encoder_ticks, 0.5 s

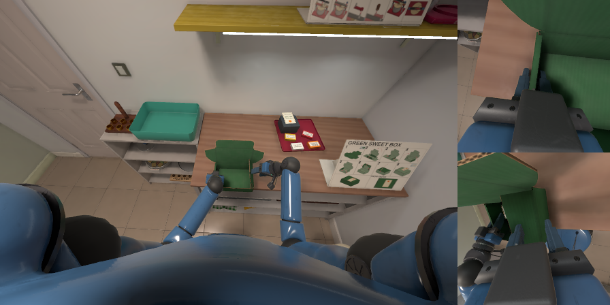R joints 4 -1 106 30 -91 4, 475 -133 981, 24 48 -84, 0 -87 -49, 45. L joints -26 -7 93 -27 -58 31, 489 110 887, 60 13 -79, 0 -99 -16, 20. Torso joints 821. Base. Camera 98 4 1735, 55 3 -83, 5 -100 0
2094,2032,3259,2386,1010,2091,45,1752,1969,3106,1746,1391,2405,20,821,0,0,2048

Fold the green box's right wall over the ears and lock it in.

2068,2030,3220,2380,1058,2093,45,1749,1969,3087,1724,1417,2424,19,821,0,0,2048
